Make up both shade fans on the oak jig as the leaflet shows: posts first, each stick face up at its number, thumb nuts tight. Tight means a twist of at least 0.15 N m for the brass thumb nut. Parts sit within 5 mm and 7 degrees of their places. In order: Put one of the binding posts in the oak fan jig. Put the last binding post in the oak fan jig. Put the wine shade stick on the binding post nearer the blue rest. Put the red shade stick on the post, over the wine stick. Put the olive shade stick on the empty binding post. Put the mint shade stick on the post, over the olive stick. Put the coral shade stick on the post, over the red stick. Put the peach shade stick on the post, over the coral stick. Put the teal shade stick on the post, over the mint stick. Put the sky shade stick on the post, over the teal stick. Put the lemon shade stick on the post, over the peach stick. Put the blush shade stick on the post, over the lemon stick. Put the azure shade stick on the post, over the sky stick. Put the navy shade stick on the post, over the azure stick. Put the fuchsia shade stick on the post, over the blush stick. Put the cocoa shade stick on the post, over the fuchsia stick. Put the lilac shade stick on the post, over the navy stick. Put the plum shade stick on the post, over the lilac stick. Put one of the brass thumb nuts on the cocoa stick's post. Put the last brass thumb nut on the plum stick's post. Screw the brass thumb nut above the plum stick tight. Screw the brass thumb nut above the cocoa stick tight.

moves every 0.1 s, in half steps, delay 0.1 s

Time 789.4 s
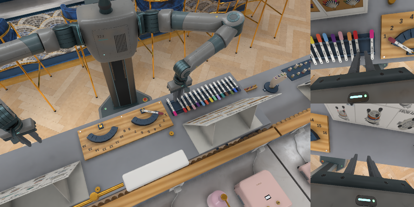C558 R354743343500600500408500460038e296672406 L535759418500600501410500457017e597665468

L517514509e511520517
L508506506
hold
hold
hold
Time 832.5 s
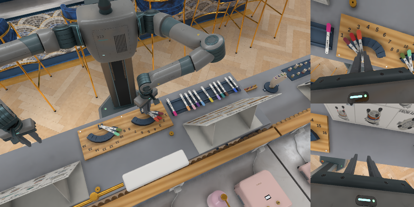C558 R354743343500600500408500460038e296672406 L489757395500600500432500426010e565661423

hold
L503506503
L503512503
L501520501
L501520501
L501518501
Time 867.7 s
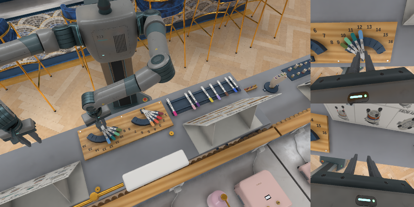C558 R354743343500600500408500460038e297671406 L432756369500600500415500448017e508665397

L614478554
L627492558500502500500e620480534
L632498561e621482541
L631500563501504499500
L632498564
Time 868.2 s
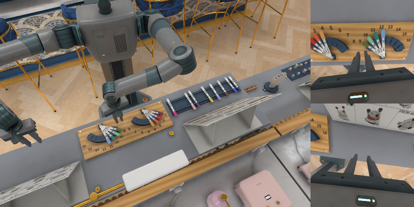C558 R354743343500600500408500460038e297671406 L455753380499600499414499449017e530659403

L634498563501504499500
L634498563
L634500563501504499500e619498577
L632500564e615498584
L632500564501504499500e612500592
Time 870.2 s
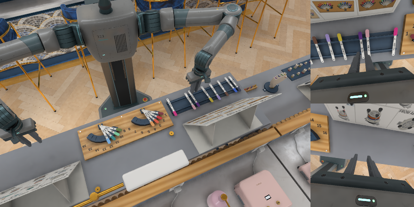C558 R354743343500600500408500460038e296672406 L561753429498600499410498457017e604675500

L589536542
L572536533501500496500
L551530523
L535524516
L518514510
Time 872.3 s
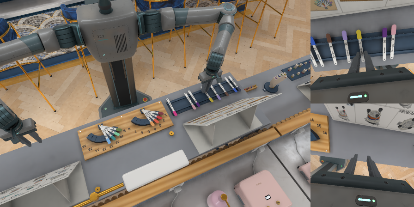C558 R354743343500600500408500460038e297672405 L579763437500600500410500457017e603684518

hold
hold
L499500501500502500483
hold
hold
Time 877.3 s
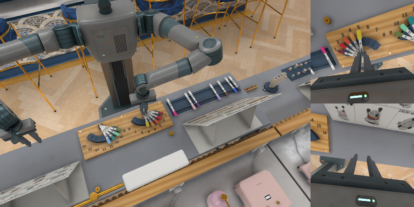C558 R354743343500600500408500460038e296672406 L486756393500600500404500474010e562663420

L500508503
L500506503
hold
hold
hold
L503508503
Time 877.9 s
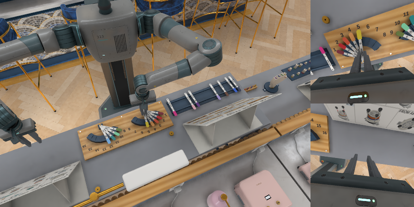C558 R354743343500600500408500460038e296672406 L486757393500600500403500474010e562664419

L503516503
L503520503
L501518501500500500510
L500512503500500500507
L500502503
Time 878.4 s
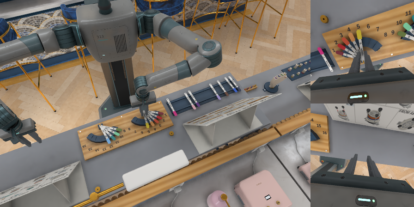C558 R354743343500600500408500460038e296672406 L486760393500600500403500474020e562666419

L503482503e500488503
L510462507e510476513
L535452519499498501500e531468534
L565454532499496501500e557472559
L596466547500494500500e582482582
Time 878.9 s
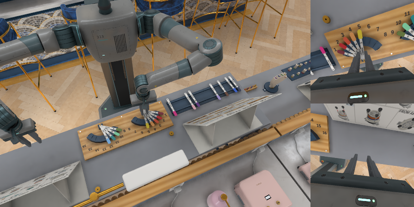C558 R354743343500600500408500460038e296672406 L486758393500600500404500474017e564664421

L618482558500492500500e595498600
L629492564500490500500e602508616
L633498565500490500500e597514626
L633498565501488499500
L633500565501490499500
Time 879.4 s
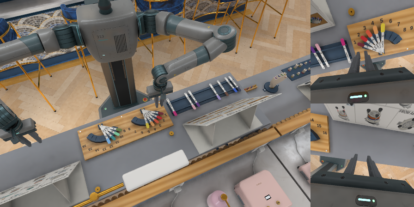C558 R354743343500600500408500460038e296672406 L510752404500600499405499468017e583662442

L633504565501490499500
L632508564501490499500
L622518560501490499500e553536635
L610528555e541536622
L590536546e528534598
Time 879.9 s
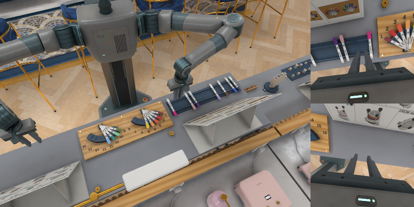C558 R354743343500600500408500460038e296672406 L536754417500600500408499461017e599669472

L572538536
L551532526
L534524517
L520514512500498500500
hold
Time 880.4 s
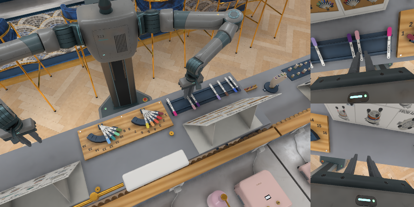C558 R354743343500600500408500460038e297672406 L550761424500600500408500460017e603675488

hold
hold
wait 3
L497498500
hold
hold
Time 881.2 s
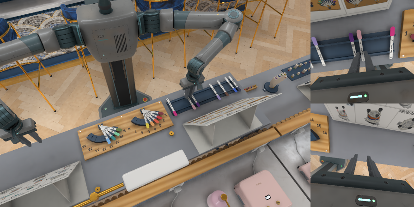C558 R354743343500600500408500460038e297672406 L552762424500600500409500459017e603676490

hold
L500500503
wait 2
L500504503
L500508503
L500510503
L500510503
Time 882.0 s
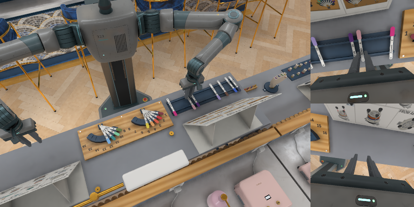C558 R354743343500600500408500460038e297672406 L551762424500600500409500459017e603676489

L500508503
L500508503
hold
L500504500
hold
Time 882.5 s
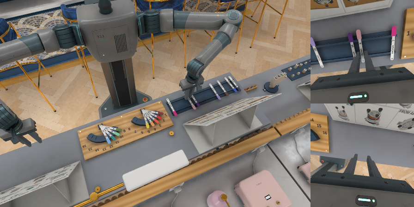C558 R354743343500600500408500460038e297672406 L551764424500600500409500459017e603677489

L500500500499500499483
hold
hold
hold
L500498503
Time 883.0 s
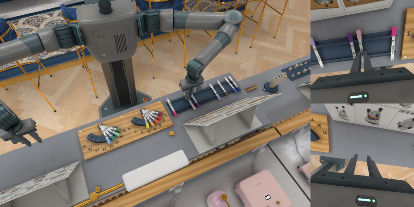C558 R354743343500600500408500460038e297672406 L551764424500600500409500459010e603677489

L500484503
L499464501
L486440494
L468428487500504500500
L435442471500510500500e480456422
L406464455501516501500e470450386
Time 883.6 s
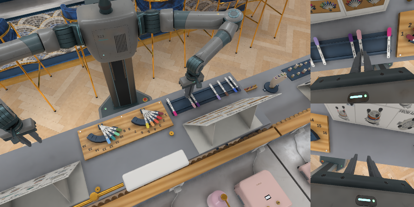C558 R354743343500600500408500460038e297672406 L550757423500600499408500460010e603674488

L385484445501520501500
L376494439501524501500
L375498440500526500500
L373498442499528501500e427474353
L373498442499530501500e418476359
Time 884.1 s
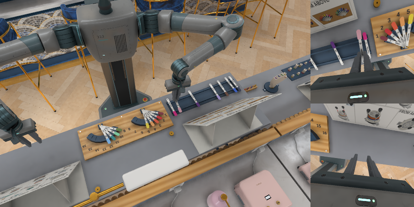C558 R354743342500600500408500460038e297672406 L528753412501600501404501473010e594666461

L373498442499530501500
L375500440499528501500
L378500440499526501500
L386502446499522501500
L397504452499518501500e411502411
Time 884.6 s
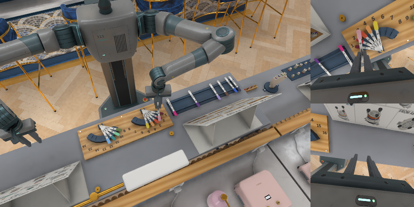C558 R354743343500600500408500460038e296672406 L503753399501600500400501493010e576662434

L414508461e426506430
L430510468499506501500e438506445
L449510477e452508460
L465508484
L482504493
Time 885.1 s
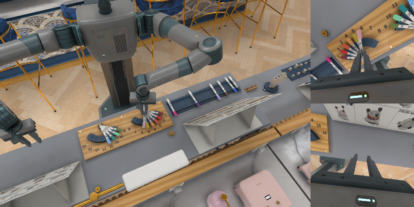C558 R354743343500600500408500460038e296672406 L485754391501600500400501501010e561662419

hold
L499500501
hold
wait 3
L504498504
hold
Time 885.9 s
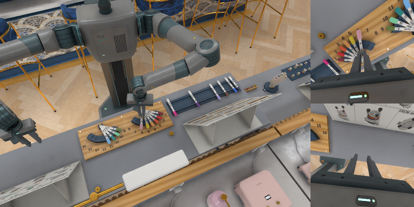C558 R354743343500600500408500460038e296671406 L483755389500600500400500501010e559663417

hold
hold
hold
L503500511
L504500518
L504502521
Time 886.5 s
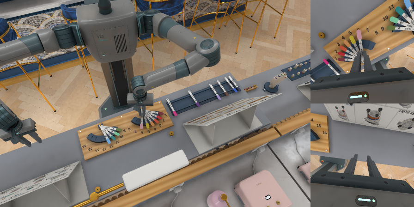C558 R354743343500600500408500460038e296671406 L483755390500600500400500501010e559663418

L504502518
hold
L501504507
L501508504
L500510503
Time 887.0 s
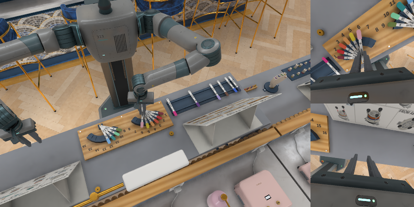C558 R354743343500600500408500460038e296671406 L483756393500600500400500501010e560663418

hold
hold
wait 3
L503506503
L503514503
L503518503
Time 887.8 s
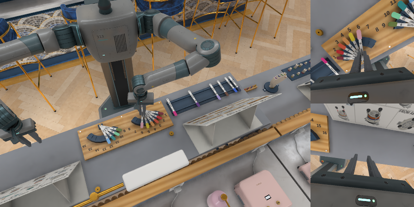C558 R354743343500600500408500460038e296671406 L483757393500600500400500501010e560664418

L501516501499500501510
L500510503499500501507
hold
L501500504500500500500
L503496503
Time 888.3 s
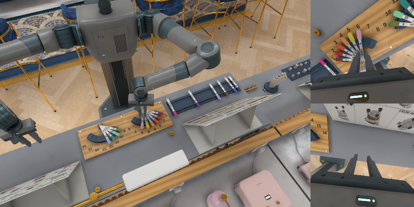C558 R354743343500600500408500460038e296671406 L483760392500600500400500501017e560666418

L504482504
L511466506
L532456516
L559456529500498500500e552472550
L590468544500496500500e578480575
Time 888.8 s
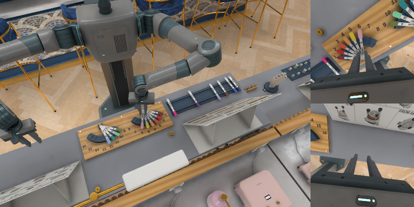C558 R354743343500600500408500460038e296671406 L485757393500600500400500501017e562664419

L612482555500492500500e594492593
L625492560500490500500e599502607
L629498561500488500500
L629498561501488499500
L629498561501486499500
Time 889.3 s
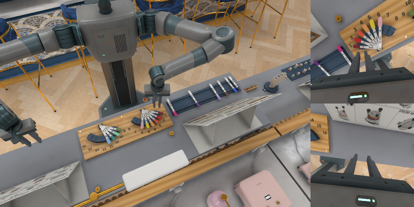C558 R354743343500600500408500460038e296672406 L506753403500600499400500496017e580662439

L629498561501486499500
L629500564500486500500e572528645
L629500561500484500500e563524651
L631500563501484499500
L628500563501484499500
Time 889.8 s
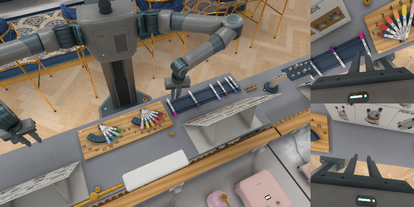C558 R354743343500600500408500460038e296671406 L532752415499600499401499486017e597667468

L628498563501484499500
L628498563501484499500
L629498561501484499500
L629498561501484499500
L628498560500484497500
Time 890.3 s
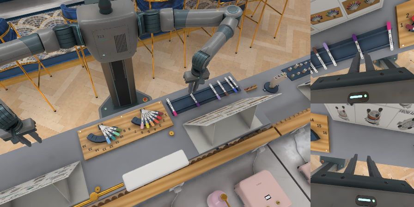C558 R354743343500600500408500460038e297672406 L559752427499600500403499475017e604676500

L628500560500486497500
L629500561500486497500
L631498560501486499500
L631498560501486499500
L629504558501488499500
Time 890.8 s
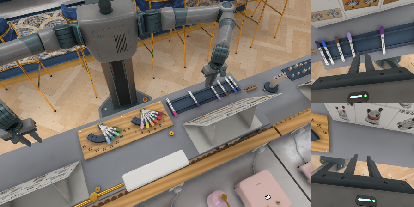C558 R354743343500600500408500460038e297672406 L585753439499600500406499465017e602686523

L627510558500490497500e482532556
L617520554e485530545
L604528549
L584534541
L567534532
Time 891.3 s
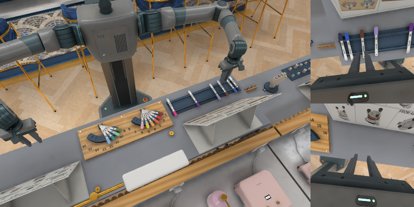C558 R354742343500600500408500460038e297672405 L609755451499600500409499459017e599692535

L549530522
L532522513
L517512509
hold
hold
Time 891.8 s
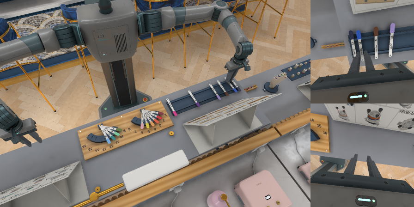C558 R354743343500600500408500460038e297671405 L620761455500600500409500459017e598693538

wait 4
L497498500
hold
hold
hold
L499502501
L499506501
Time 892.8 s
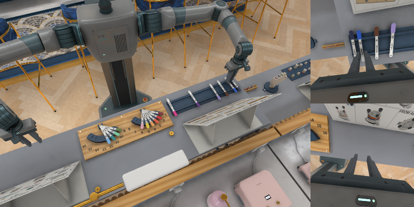C558 R354743343500600500408500460038e297671405 L620762455500600500409500459017e598693538

L499510501
L497510503
L497508503
L499506501
L499504501
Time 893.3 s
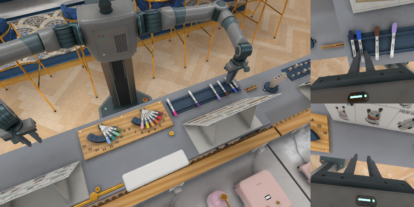C558 R354743343500600500408500460038e297671405 L620764455500600500409500459017e598693538

hold
L499500501
hold
L499500501500500500483
hold
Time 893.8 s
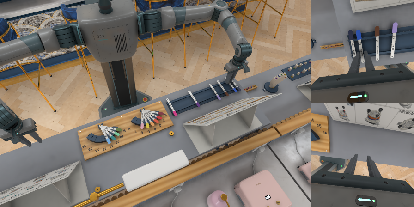C558 R354743343500600500408500460038e297671405 L620764455500600500409500459015e598693538

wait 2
L500490503
L500472503
L490448498
L472430488
L442432475
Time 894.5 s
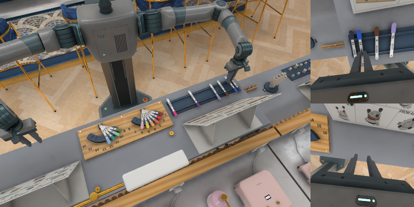C558 R354743343500600500408500460038e297671405 L619761455500600500409500459010e598693538

L410452459
L385476450
L372492443
L368496442500502503500
L365498442
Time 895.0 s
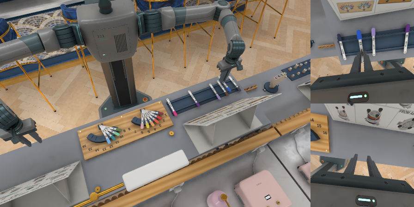C558 R354743343500600500408500460038e297671405 L603752447501600500409501459010e600689532

L365498442500504503500
L365500442499504501500e514460403
L366500440499504501500e511452391
L366500440e509450383
L366498440500504503500e502446370
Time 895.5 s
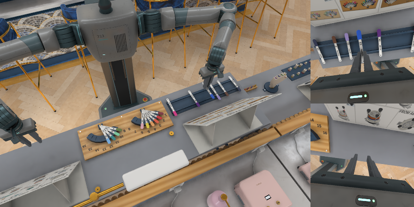C558 R354742343500600500408500460038e297671405 L576753434501600500408501461010e603682515

L365498442500504503500e495446363
L366498440e485448353
L365498442499504501500e475450348
L366500440499504501500e464456343
L365500442499504501500e454462341
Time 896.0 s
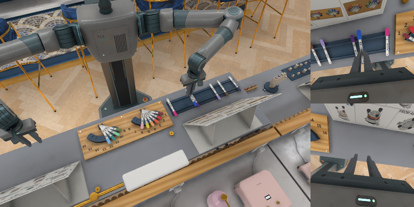C558 R354743343500600500408500460038e297671405 L552752423501600500407501463010e602671486

L366498440500504503500e443464344
L366498440500504503500
L368498439500504503500
L366500440499504501500
L366500440499504501500e407484362
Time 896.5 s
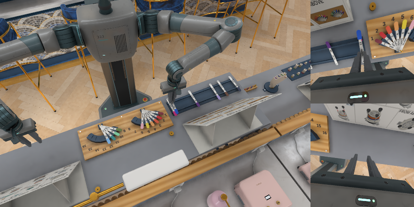C558 R354743343500600500408500460038e297672406 L525752410501600501406501466010e590664454

L366500440499506501500e401486370
L368498442e393488378
L368498442499504501500e391494388
L368498442497504503500e387498398
L368498442
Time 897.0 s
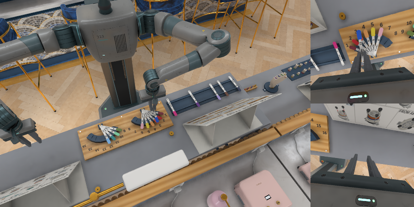C558 R354743343500600500408500460038e296672406 L498753397501600501405501469010e570660427

L371498442499504501500
L371498442499504501500
L371498442499504501500e375508429
L368498442499504501500
L368498442
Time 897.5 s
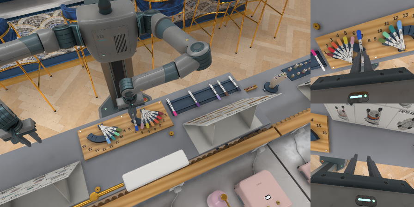C558 R354743343500600500408500460038e296672406 L469752383501600501404501472010e546661409

L369498443
L375500443499502501500
L382502448e377520466
L397506455
L413508462
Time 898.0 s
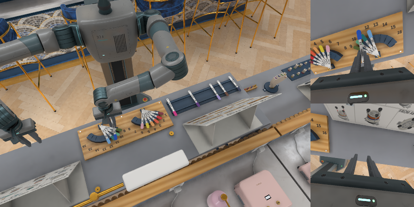C558 R354743343500600500408500460038e297672406 L445753372501600501404501473010e520665399

L435510471
L454510478
L472506488
L486502494
hold
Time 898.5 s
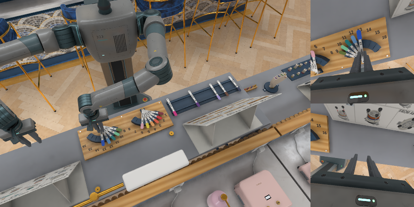C558 R354743343500600500408500460038e297671406 L428755365500600501404501473010e505668396

hold
L500498503
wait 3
L504498504
hold
hold
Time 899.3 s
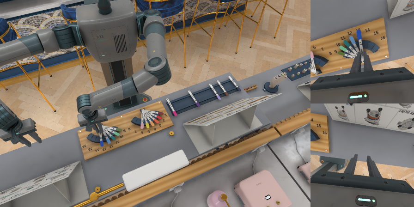C558 R354743343500600500408500460038e297671406 L428755364500600500404500473010e504668396

hold
L503498503
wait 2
L500500511
L500500520
L498500521
L500500517
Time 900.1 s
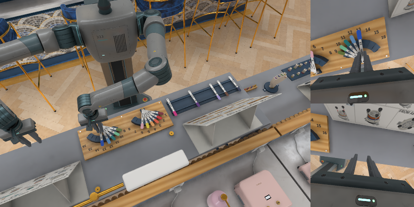C558 R354743343500600500408500460038e297671406 L428755365500600500404500473010e505668396

L500502511
L501504507
L501508504
L501508504
L501506504
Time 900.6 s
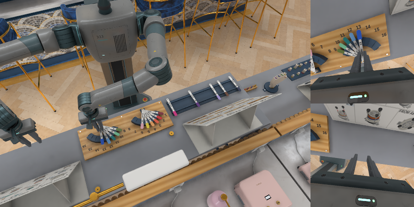C558 R354743343500600500408500460038e297671406 L427756367500600500404500473010e505669396

hold
hold
hold
L501508501
L501516501
